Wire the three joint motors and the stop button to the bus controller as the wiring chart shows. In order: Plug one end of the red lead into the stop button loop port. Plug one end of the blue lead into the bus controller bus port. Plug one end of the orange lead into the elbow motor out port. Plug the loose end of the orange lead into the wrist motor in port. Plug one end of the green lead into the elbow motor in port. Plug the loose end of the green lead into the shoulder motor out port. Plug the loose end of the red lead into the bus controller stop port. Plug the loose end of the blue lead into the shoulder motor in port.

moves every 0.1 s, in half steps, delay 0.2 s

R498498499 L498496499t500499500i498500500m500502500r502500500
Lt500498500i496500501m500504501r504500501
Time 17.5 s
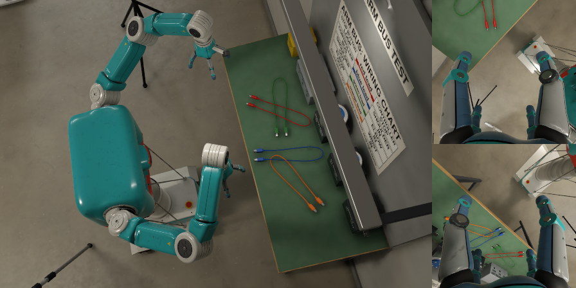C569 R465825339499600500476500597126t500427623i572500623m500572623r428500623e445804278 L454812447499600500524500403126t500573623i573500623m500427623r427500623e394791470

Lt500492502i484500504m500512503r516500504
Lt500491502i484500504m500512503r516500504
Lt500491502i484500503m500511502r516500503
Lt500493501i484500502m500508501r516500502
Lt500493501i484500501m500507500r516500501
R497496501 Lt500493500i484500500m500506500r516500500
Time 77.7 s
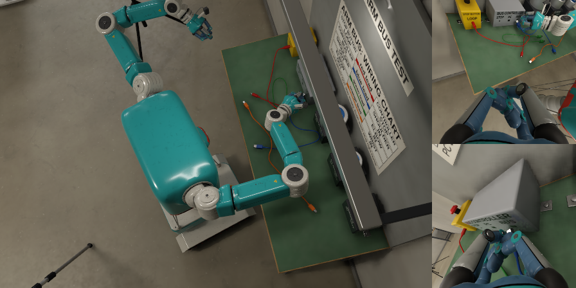C569 R545881443560536571476593474020t500509612i483500575m500543625r512500597e528841337 L452848498565568466536433435021t500494612i483500576m500459623r512500597e347824505

Rt500513482m500498499
Rt500514481
Rt500515480m500500498
Rt500515479
hold
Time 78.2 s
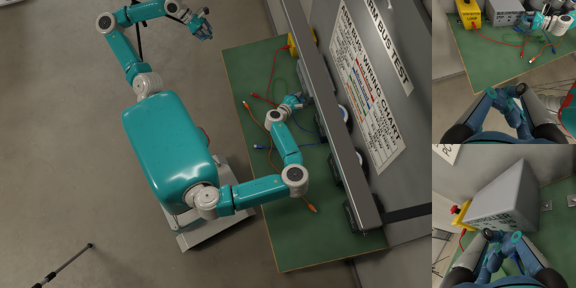C569 R545881443560536571476593473019t500508612i483500575m500541624r513500596e528841337 L452848498565568466536433435021t500494612i483500576m500459623r512500597e347824505

hold
R486494501482486499500t500514483
R473494503463470497500
R471494502455464494500t500514482
R478500499455468494500t500514481
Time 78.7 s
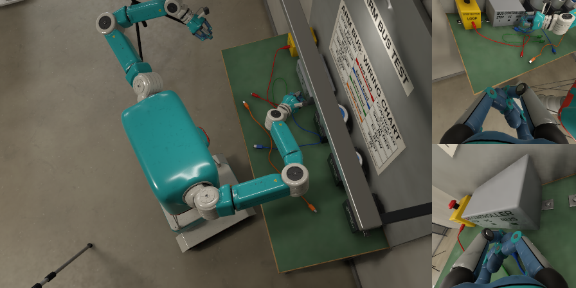C569 R543880443555542572479591464019t500509611i483500575m500541623r512500596e528839337 L452848498565568466536433435021t500494612i483500576m500459623r512500597e347824505

R489504498467476497500t500515480
R500506500482486499500
R517504503t500514483
R525498505
R525494505t500514482
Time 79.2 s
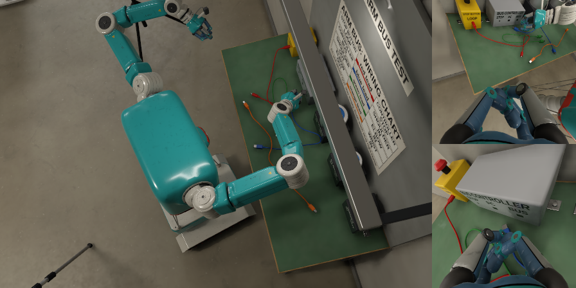C569 R540882444542560568493577436019t500509611i483500575m500541623r512500596e525822340 L452848498565568466536433435021t500494612i483500576m500459623r512500597e347824505

R517494503t500514481
R508496502t500514480
Rt500515479
hold
Rt500514482
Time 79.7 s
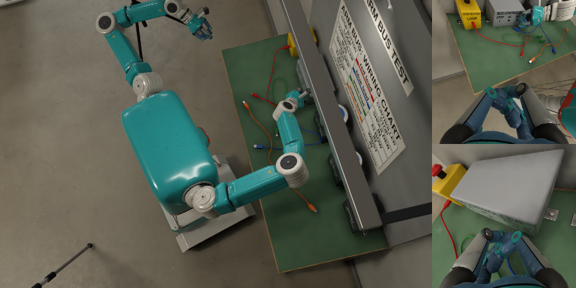C569 R544882445542560568493577436019t500509611i483500575m500541623r513500596e525822341 L452848498565568466536433435021t500494612i483500576m500459623r512500597e347824505

hold
hold
R489494496t500514481
R478490494t500515479
R480484495501498498500t500515480
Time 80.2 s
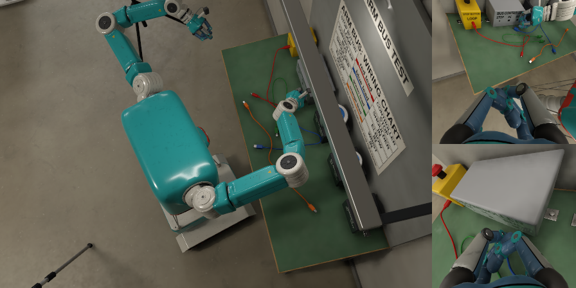C569 R544882445542560568493577436020t500508612i483500575m500541623r513500596e525822341 L452848498565568466536433435021t500494612i483500576m500459623r512500597e347824505

R483484497503496495500t500514483
R484484495508490486500
R482486492516484477500t500514482
R482484492525476466500t500514481
R482484492531468458500t500515480
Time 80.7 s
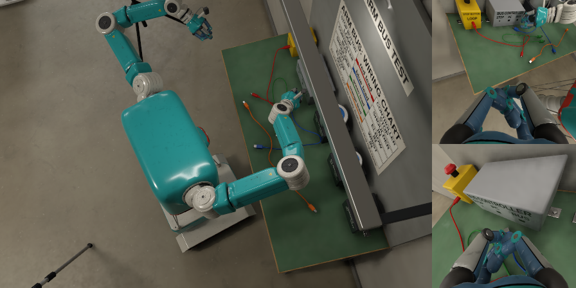C569 R539878443542552575505581441020t500508612i483500575m500541623r512500596e526823336 L452848498565568466536433435021t500494612i483500576m500459623r512500597e347824505

R483484493532462456500t500515479
R483484493530458457500
R482484492529454459500t500514483
R482484492525452461500
R484486491516452461500t500514482
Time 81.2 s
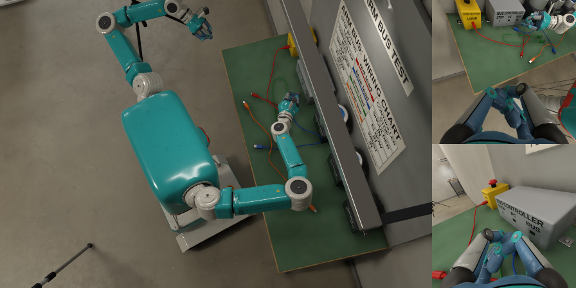C569 R534874442528517595548583471019t500509611i483500575m500541623r513500596e530840324 L452848498565568466536433435021t500494612i483500576m500459623r512500597e347824505

R486486492510452459500t500514481
R486486492504452458500t500515480e465620493
R488488488499452458500t500515479e472578512
R484482488490458454500e498504515
R481480489480466451500t500514483e519446511
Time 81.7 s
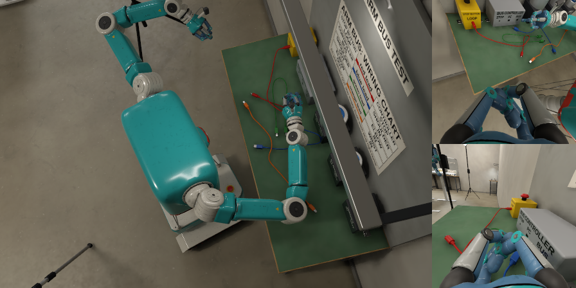C569 R530870439483505598581557511019t500509611i483500575m500541623r513500596e524872316 L452848498565568466536433435021t500494612i483500576m500459623r512500597e347824505

R481484489471482451500
R482494487465496452500t500514482
R490502489466510459500t500514481
R497508494471520467500t500515480
R499510497474524473500t500515479
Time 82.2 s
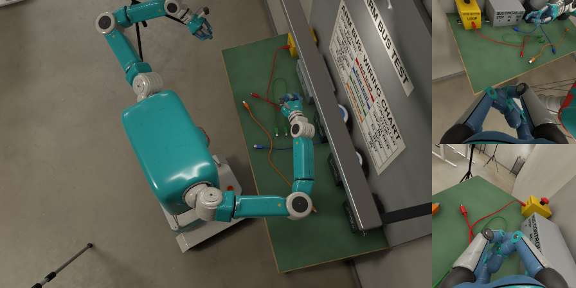C569 R526869437477536590596525515020t500508612i483500575m500541623r513500596e529854316 L452848498565568466536433435021t500494612i483500576m500459623r512500597e347824505

R501510498477524480500e495420525
R502508501480526483500t500514483e498476524
R503510502480530486500
R503508506477538484500t500514482
R504514509472548484500t500514481
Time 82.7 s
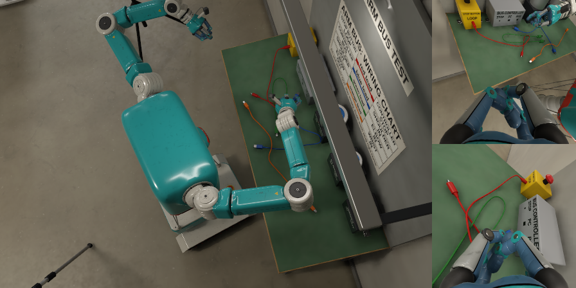C569 R527873436509559580599502486019t500509612i483500575m500541623r512500596e529829322 L452848498565568466536433435021t500494612i483500576m500459623r512500597e347825505

R506514510470552485500t500515480
R506516510467554490500t500515479
R506514510469546493500
R504514509477534496500t500514483
R503510506486522496500
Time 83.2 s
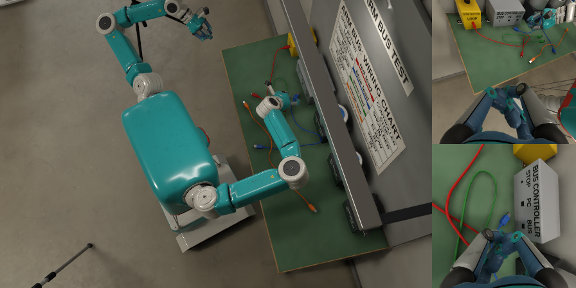C569 R529878439546575548583482447019t500509611i483500575m500541623r513500596e524825344 L452848498565568466536433435021t500494612i483500576m500459623r512500597e347825505

R501504503494510499500t500514482
R499502502t500514481
Rt500515480
Rt500515479
hold
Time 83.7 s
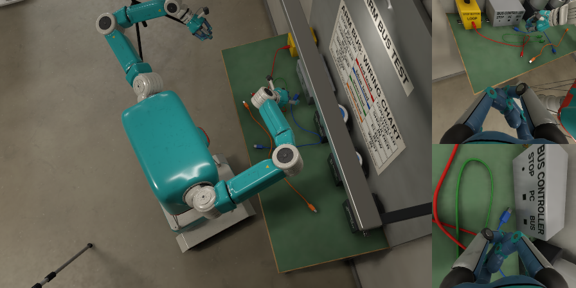C569 R530881439551577538577478441020t500508612i483500575m500541623r513500596e522825350 L452848498565568466536433435021t500494612i483500576m500459623r512500597e347825505

Rt500514483
R504506509500506500500
R511516525502512501500t500514482
R513524533502514501500t500514481
R512524530502514501500t500515480
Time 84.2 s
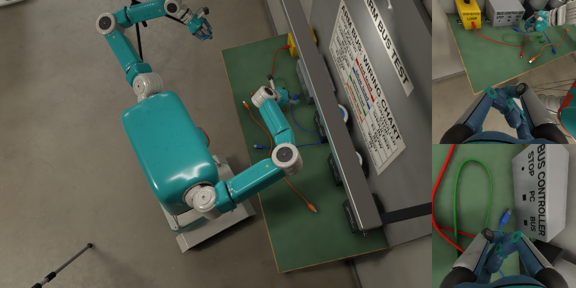C569 R531883442553577536575478437020t500508612i483500575m500541623r512500596e520827353 L452848498565568466536433435021t500494612i483500576m500459623r512500597e347825505

R508516518502510501500t500515479
R502504508
Rt500514483
hold
Rt500514482
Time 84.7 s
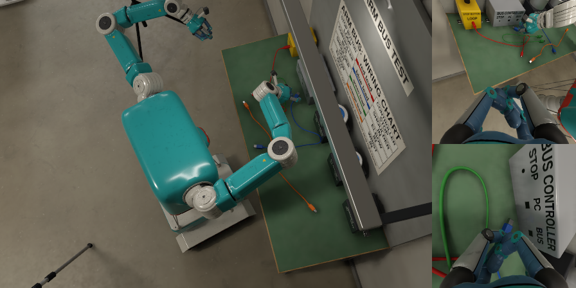C569 R533887446554577533570479432019t500509611i483500575m500541623r513500596e518830359 L452848498565568466536433435021t500494612i483500576m500459623r512500597e347825505

Rt500514481
R500502500t500515480
R502512504t500515479
R502522508501502503500
R501526505t500514483
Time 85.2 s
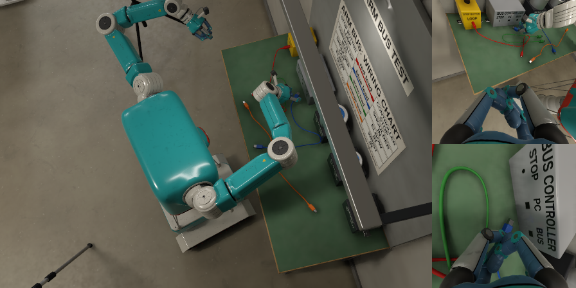C569 R533888447554577533570479432019t500509611i483500575m500541623r513500596e518831359 L452848498565568466536433435021t500494612i483500576m500459623r512500597e347825505

R499522502
Rt500514482
R498500499t500514481
Rt500515480
Rt500515479
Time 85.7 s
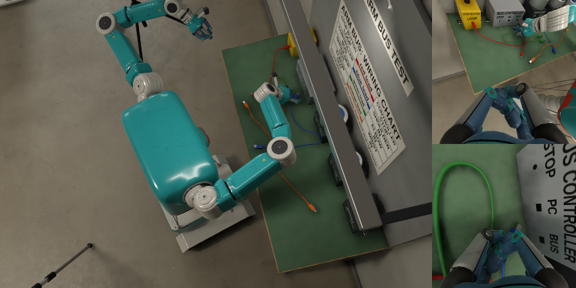C569 R534893448554578533570481431020t500508612i483500575m500541623r513500596e517834360 L452848498565568466536433435021t500494612i483500576m500459623r512500597e347825505

Rt500510487m500490500
Rt500514482m500494502
Rm500486498
Rm500485496
Rt500514481m500485496
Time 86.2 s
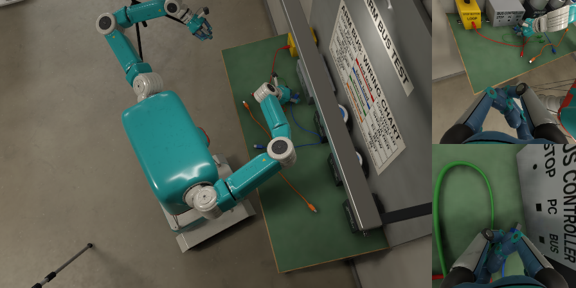C569 R534893448554578533570481431012t500508611i483500575m500534624r513500596e517834360 L452848498565568466536433435021t500494612i483500576m500459623r512500597e347825505

Rt500515479m500486495
Rt500515480m500486495
Rt500514482
hold
hold
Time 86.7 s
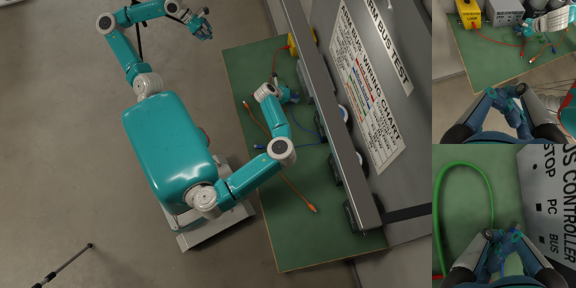C569 R534893448554578533570481431010t500508611i483500575m500531623r512500596e517834360 L452848498565568466536433435021t500494612i483500576m500459623r512500597e347825505

Rt500515480
hold
Rt500514482
hold
Rt500515481
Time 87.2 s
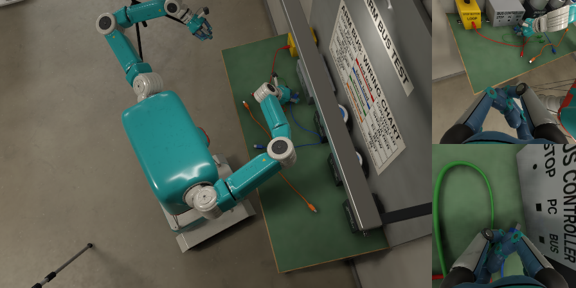C569 R534893448554578533570481431010t500508611i483500575m500531623r512500596e517834360 L452848498565568466536433435021t500494612i483500576m500459623r512500597e347825505

Rt500515480m500486496
Rt500515479
hold
Rt500515481
hold
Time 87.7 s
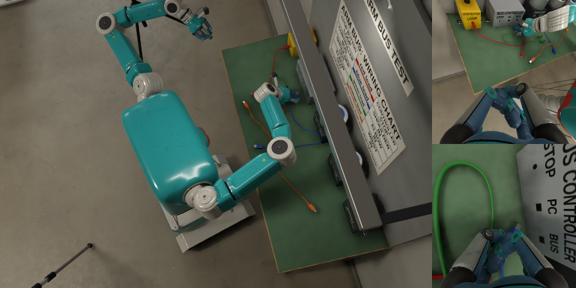C569 R534893448554578533570481431010t500508611i483500575m500531623r513500596e517834360 L452848498565568466536433435021t500494612i483500576m500459623r512500597e347825505

R497490498
R492480498t500515480
R490458494500502500500
R489434487500506500500t500514482
R495418476501516498500
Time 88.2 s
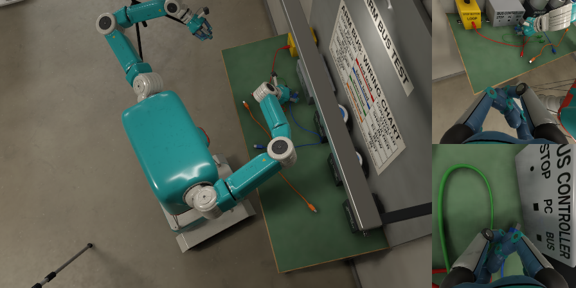C569 R533890447554578532570480431010t500508611i483500575m500531623r512500596e517833360 L452848498565568466536433435021t500494612i483500576m500459623r512500597e347825505

R506414466498532499500
R520420461498542499500t500515480
R531430458498546499500
R532448461498540499500t500515482
R526466471498526499500
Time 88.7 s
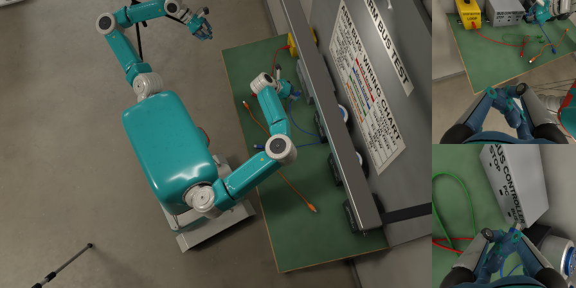C569 R535870439561577518551480416010t500508611i483500575m500531623r512500596e516821359 L452848498565568466536433435021t500494612i483500576m500459623r512500597e347825505

R517482482498512499500
Rt500515480
Rt500515479
Rt500515480
Rt500515482
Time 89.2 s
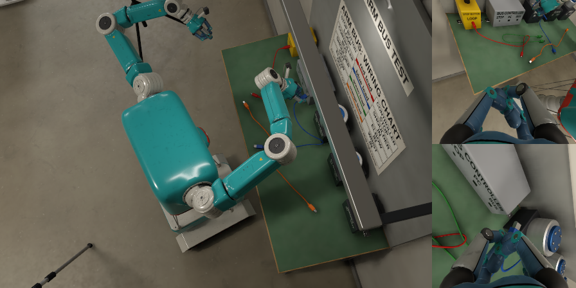C569 R540864433563577506536478409010t500508611i483500575m500531623r512500596e516817358 L452848498565568466536433435021t500494612i483500576m500459623r512500597e347825505

hold
Rt500515481 B500500504
Rt500515480 B500500516
Rt500515479 B500500535
R495496501 L494496499 B500501551
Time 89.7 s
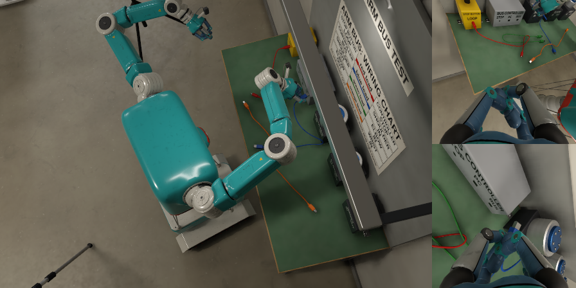C569 R540864435563577507537478410010t500508612i483500575m500531623r513500596e516818359 L450848498565568466537433436021t500494612i483500576m500459623r512500597e345825504

Rt500515482 L495498501 B500502558
R501498503 L499498502 B500504561
Rt500515481 B501506556
Rt500515480 B500508542
Rt500515479 B500509524
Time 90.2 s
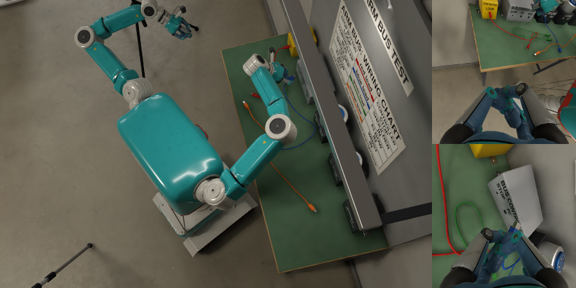C569 R525864459560577520555478419010t500508612i483500575m500531623r513500596e517818380 L424848503571568481549433444021t500494612i483500576m500459623r512500597e321825487

R502498497
R499496495t500515482 L499498497
L501498498
R501498498t500515481
Rt500515480
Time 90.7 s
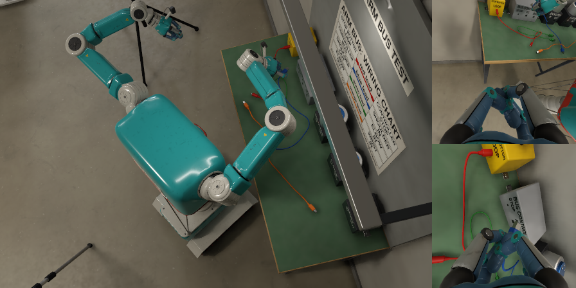C569 R522864463559577522558478421010t500508612i483500575m500531623r512500596e517817384 L420848502572568483551433446021t500494612i483500576m500459623r512500597e316825483

Rt500515479
hold
Rt500515481
Rt500515482
Rt500515481
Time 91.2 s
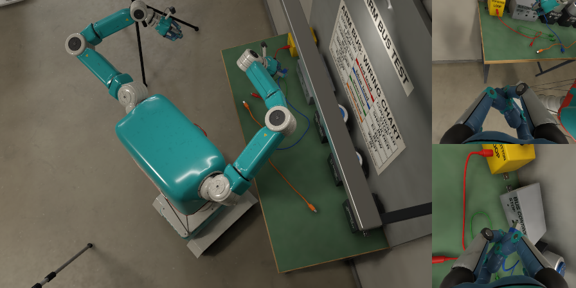C569 R522864463559577522558478422010t500508611i483500575m500531623r513500596e517818384 L420848503572568483551433446021t500494612i483500576m500459623r512500597e316825482

Rt500515480 B500500500
Rt500515479
R497490498
R497480498t500515481
R499476486
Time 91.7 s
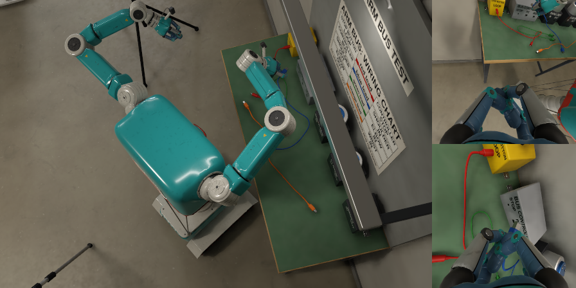C569 R521863463559577523558478422010t500508611i483500575m500531623r513500596e517817384 L419848502572568484551433446021t500494612i483500576m500459623r512500597e316825482

R499480462500504500500
R504502446499512502500t500515480
R514538444496528502500
R526568448495542501500t500515482
R532580456496552500500
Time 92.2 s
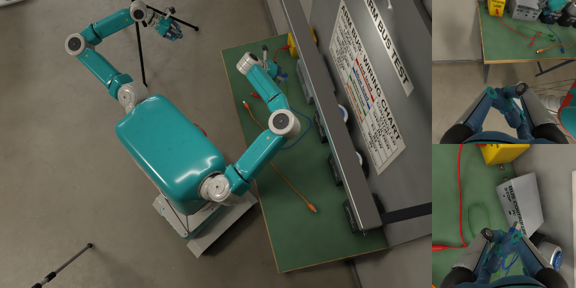C569 R523864454560578516550478416010t500508611i483500575m500531623r512500596e521816379 L419848502572568484551433446021t500494612i483500576m500459623r512500597e316825482

R540578468497554498500t500515481
R545570478499552495500t500515480
R544556489500542493500t500515479
R534534497500526496500
R521516500501512498500t500515481
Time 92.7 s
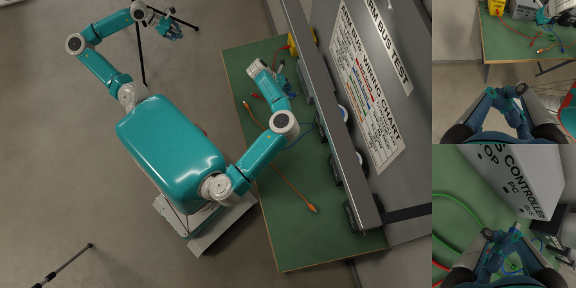C569 R534884445563576485507475403010t500508611i483500575m500531623r512500597e520829385 L420848503572568484551433447021t500494612i483500576m500459623r512500597e316825482

R507504500501504498500t500515482
Rt500515481
Rt500515480
R500496500t500515479
hold
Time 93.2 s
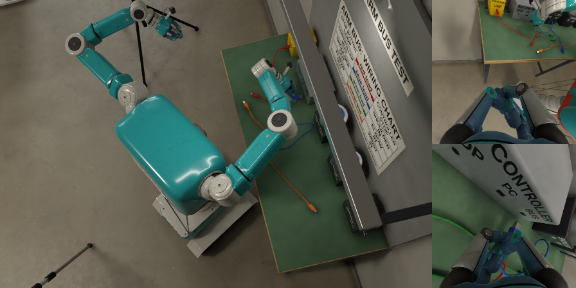C569 R537887445562576481501475403010t500508612i483500575m500531623r513500596e519831386 L419848503572568484551433447021t500494612i483500576m500459623r512500597e316825482

Rt500515481
hold
hold
Rt500515480
hold
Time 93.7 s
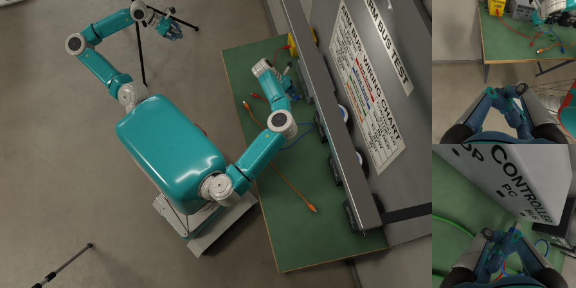C569 R537887445563576481501475403010t500508612i483500575m500531623r513500596e519831386 L420848503572568484551433447021t500494612i483500576m500459623r512500597e316825482

Rt500515482
hold
R504496500498502499500t500515481
R512496500t500515480
R515496502496504500500t500515479
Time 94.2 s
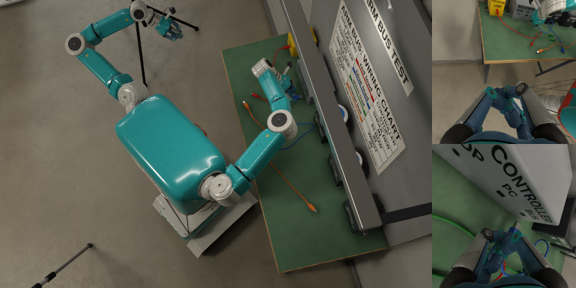C569 R537886445563576481501475403010t500508612i483500575m500531623r513500596e519831386 L420848503572568484551433447021t500494612i483500576m500459623r512500597e316825482

R518496501496504500500
Rt500515481
R503498499
hold
Rt500515480
